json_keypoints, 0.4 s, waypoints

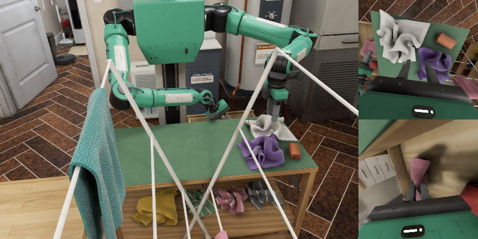R 329 259 761, 2 65 -76, 0 -76 -65, 13. L 600 343 960, 0 0 -100, 100 -2 0, 41. Base. Camera 1498 -81 1531, -85 7 -53, 10 99 -4
{"right": {"points": [326.6, 181.2, 852.3, 328.7, 271.4, 771.5, 328.6, 246.6, 750.4]}, "left": {"points": [600.0, 343.4, 1080.3, 630.0, 342.6, 960.2, 569.2, 343.7, 960.4]}, "base": [0.0, 0.0, 0.000]}

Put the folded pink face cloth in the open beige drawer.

{"right": {"points": [327.2, 166.3, 843.3, 329.0, 250.1, 756.4, 328.9, 228.8, 740.0]}, "left": {"points": [600.0, 343.4, 1080.2, 630.0, 342.7, 960.1, 569.2, 343.8, 960.3]}}
